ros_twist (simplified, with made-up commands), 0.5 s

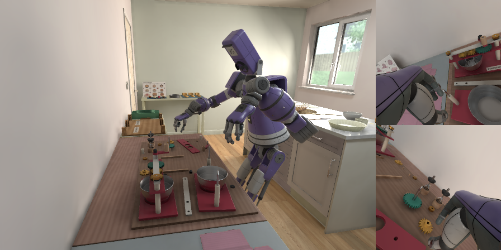R 493 -183 96, 24 9 -97, 90 35 26, 17, tips 15 22 124, 16 65 125, 6 44 74, -10 40 66. L 364 521 273, -1 0 -100, -86 -50 0, 28, tips 15 -26 124, 24 -69 125, 6 -69 125, -10 -40 66. Base. Camera 668 1226 542, -16 -95 -28, -99 17 0

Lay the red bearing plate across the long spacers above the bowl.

right_twist: {linear: {x: -0.003, y: 0.002, z: -0.035}, angular: {x: 0.00, y: 0.00, z: 0.01}}
right_gripper: {position: 0.015}
right_thumb: {thumb_x: -0.002, thumb_y: -0.003, thumb_z: 0.003}
right_index: {index_x: -0.002, index_y: 0.022, index_z: 0.005}
right_middle: {middle_x: 0.000, middle_y: 0.000, middle_z: 0.002}
right_ring: {ring_x: 0.000, ring_y: 0.000, ring_z: 0.000}
left_twist: {linear: {x: 0.000, y: 0.000, z: 0.000}, angular: {x: 0.00, y: 0.00, z: 0.00}}
left_gripper: {position: 0.028}
left_thumb: {thumb_x: 0.000, thumb_y: 0.000, thumb_z: 0.000}
left_index: {index_x: 0.000, index_y: 0.000, index_z: 0.000}
left_middle: {middle_x: 0.000, middle_y: 0.000, middle_z: 0.000}
left_ring: {ring_x: 0.000, ring_y: 0.000, ring_z: 0.000}
cmd_vel: {linear: {x: 0.000, y: 0.000}, angular: {z: 0.000}}
